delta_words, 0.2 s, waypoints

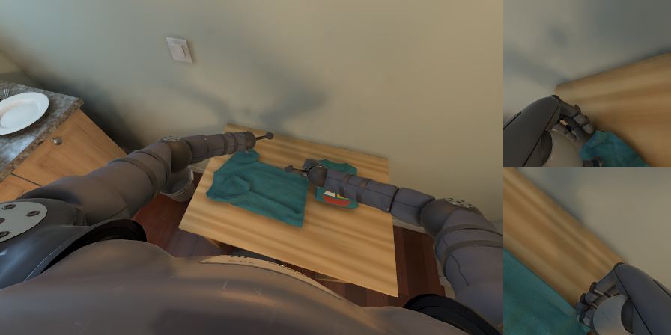R 236 752 385, 0 100 0, 25 0 97, 0, tips 15 41 125, 22 52 126, 4 50 127, -13 47 122, -27 49 109. L -33 769 546, 0 100 0, 26 0 -96, 32, tips 14 -23 124, 21 -69 125, 4 -71 125, -12 -70 122, -27 -73 109. Camera 1565, 0 87 49, 100 0 0

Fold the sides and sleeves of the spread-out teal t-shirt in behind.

R right 0 tipaway 1t506542475i497476488m501485491r500500500l500501500 L right 2 down 2 near 6 tipaway 0 close 11t500496500i500508500m500507500r500509500l500508500
